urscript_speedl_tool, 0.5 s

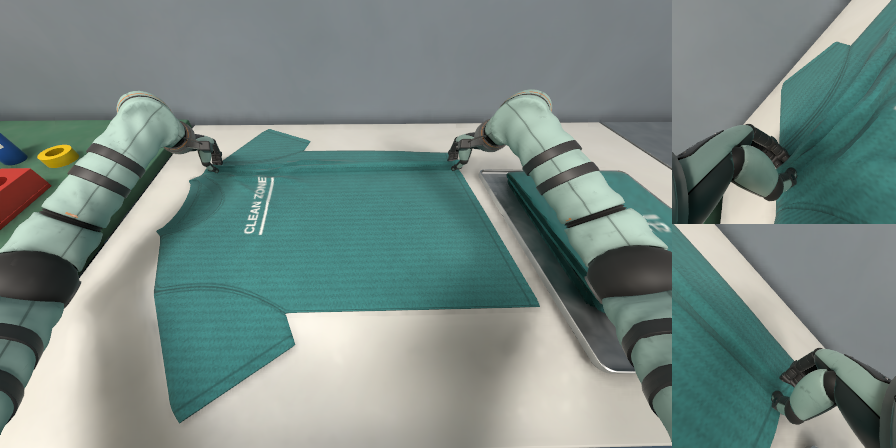R 308 365 492, 0 100 0, -1 0 100, 2, tips 14 36 100, 17 49 103, 4 52 102. L -309 365 483, 0 100 0, 0 0 -100, 4, tips 14 -35 100, 17 -50 103, 3 -53 103. Base. Head 0 30. Camera 376, 0 77 63, 100 0 0

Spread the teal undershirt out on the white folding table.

speedl(in_tool([0.000, 0.000, 0.000, 0.00, 0.00, 0.00]), a=5) # right
rq_move(255) # right
set_thumb([-0.004, -0.026, 0.016]) # right
set_index([0.001, 0.013, 0.008]) # right
set_middle([0.000, 0.000, 0.004]) # right
speedl(in_tool([0.000, 0.000, -0.001, 0.00, 0.00, 0.00]), a=5) # left
rq_move(255) # left
set_thumb([-0.003, 0.027, 0.015]) # left
set_index([0.001, -0.013, 0.009]) # left
set_middle([0.000, -0.001, 0.004]) # left
set_base([0.000, 0.000, 0.000])
set_head([0.00, 0.00])
